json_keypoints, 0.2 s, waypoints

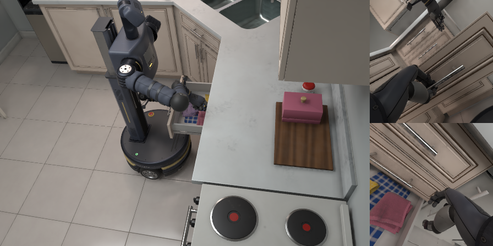R 405 -71 692, 7 0 -100, 100 1 7, 44, tips 15 17 125, 24 76 126, 6 76 125, -10 40 66, -22 40 59. L 149 111 486, 70 1 -71, -71 -1 -70, 0, tips 16 -41 123, 24 -48 124, 5 -44 121, -10 -42 56, -22 -42 51. Base. Camera 765 -1379 2196, -22 60 -77, 97 21 -11
{"right": {"points": [395.9, -70.7, 811.9, 372.9, -71.4, 689.9, 436.6, -71.1, 694.6], "thumb": [15.3, 17.3, 124.8], "index": [23.8, 76.5, 125.8], "middle": [6.1, 75.8, 125.4], "ring": [-9.7, 39.9, 65.8], "little": [-21.6, 39.6, 59.4]}, "left": {"points": [64.5, 110.0, 571.5, 141.8, 111.1, 479.1, 156.0, 111.2, 493.2], "thumb": [15.6, -41.0, 122.8], "index": [23.5, -48.3, 124.3], "middle": [5.3, -44.3, 121.1], "ring": [-10.0, -42.2, 56.1], "little": [-21.9, -41.9, 50.6]}, "base": [0.0, 0.0, 0.000]}

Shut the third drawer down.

{"right": {"points": [395.5, -71.1, 811.7, 372.5, -72.3, 689.7, 436.1, -71.5, 694.4], "thumb": [15.4, 17.4, 124.8], "index": [23.7, 76.6, 125.7], "middle": [6.1, 75.9, 125.4], "ring": [-9.7, 39.8, 65.8], "little": [-21.3, 39.6, 59.0]}, "left": {"points": [116.3, 110.7, 572.3, 192.7, 112.0, 479.2, 207.0, 112.1, 493.1], "thumb": [21.8, -80.5, 97.6], "index": [16.6, -27.5, 112.4], "middle": [4.5, -31.4, 111.5], "ring": [-10.3, -42.0, 56.4], "little": [-21.4, -41.5, 50.8]}, "base": [0.1, 0.0, 0.000]}
